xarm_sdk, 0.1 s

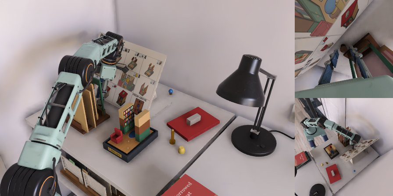R 474 452 48, -28 12 -95, -38 -93 0, 45. Base. Camera -19 -599 817, 48 67 -57, 80 -60 -3
arm.set_servo_cartesian([474.0, 451.5, 48.0, -179.8, 17.8, -22.3])
arm.set_gripper_position(278)
base.move(0.0, 0.0, 0.0)

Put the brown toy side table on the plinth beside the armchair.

arm.set_servo_cartesian([474.2, 452.5, 40.0, -179.7, 17.8, -22.2])
base.move(0.0, 0.1, 0.0)
